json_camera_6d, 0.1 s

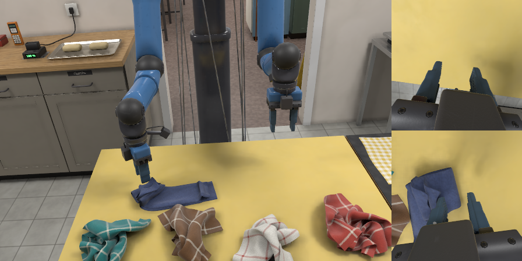R -163 135 1085, 7 84 53, -46 -45 77, 36. L 268 -12 1088, 7 88 47, -100 5 5, 50. Base. Camera 1547, -7 -84 -54
{"right": {"position": [-0.163, 0.135, 1.085], "rotation": [-0.884, 0.304, -0.356, -0.462, -0.446, 0.767], "gripper": 0.036}, "left": {"position": [0.268, -0.012, 1.088], "rotation": [-0.019, 0.470, -0.883, -0.997, 0.053, 0.049], "gripper": 0.050}, "base": [0.000, 0.000, 0.000]}

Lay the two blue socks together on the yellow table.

{"right": {"position": [-0.181, 0.113, 1.111], "rotation": [-0.884, 0.305, -0.355, -0.462, -0.447, 0.766], "gripper": 0.050}, "left": {"position": [0.268, -0.013, 1.088], "rotation": [-0.019, 0.469, -0.883, -0.997, 0.053, 0.049], "gripper": 0.050}, "base": [0.000, 0.000, 0.000]}
